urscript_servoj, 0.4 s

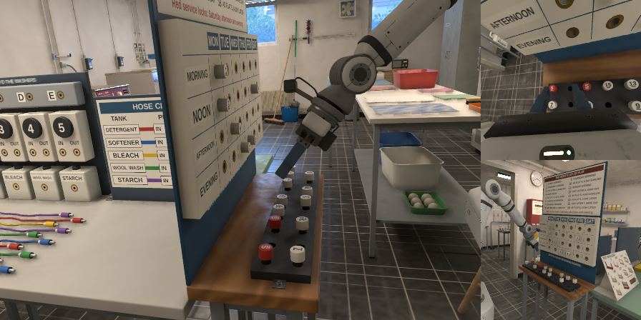R joints -29 14 116 5 11 18, 568 286 1028, 54 32 -78, 19 -95 -26, 44. Torso joints 462. Camera 400 917 1249, 36 -89 -28, -93 -36 -7
servoj([-0.5064, 0.2470, 2.0219, 0.0810, 0.1915, 0.3217])
rq_move(152)
set_torso([0.462])

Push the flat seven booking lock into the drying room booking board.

servoj([-0.5911, 0.3947, 1.8281, 0.0594, 0.5597, 0.4024])
